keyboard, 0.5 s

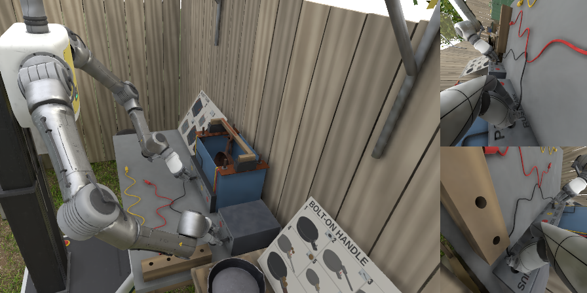R 75 868 734, 74 67 3, -34 34 87, 0, tips 18 46 134, 18 57 135, 7 49 68, -11 46 60. L -74 869 1096, 64 73 24, -35 0 94, 0, tips 18 -45 133, 18 -57 135, 7 -49 67, -11 -46 60. Base. Camera 918, 5 52 85, 100 -9 0

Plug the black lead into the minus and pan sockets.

R> a1 r1 s1 thumb 0 1 -1 L> a3 s1
